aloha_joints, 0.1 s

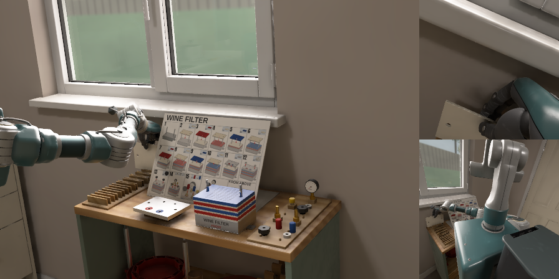R joints 73 -3 -75 57 43 -45 52, 688 251 133, 11 36 -92, 92 31 24, 0, tips 15 39 124, 23 54 125, 7 53 126, -10 41 57, -21 40 52. Torso joints 624. Base. Camera -225 -1524 701, 54 80 -27, 82 -57 -7
[1.277, -0.060, -1.306, 1.002, 0.747, -0.786, 0.914, 0.00, 0.015, 0.039, 0.124, 0.023, 0.054, 0.125, 0.007, 0.053, 0.126, -0.010, 0.041, 0.057, -0.021, 0.040, 0.052, 0.624, 0.000, 0.000, 0.000]

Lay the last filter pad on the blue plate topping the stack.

[1.287, -0.021, -1.292, 1.118, 0.722, -0.860, 0.968, 0.01, 0.016, 0.052, 0.120, 0.022, 0.047, 0.123, 0.006, 0.045, 0.121, -0.010, 0.041, 0.057, -0.021, 0.040, 0.052, 0.624, 0.000, 0.000, 0.000]
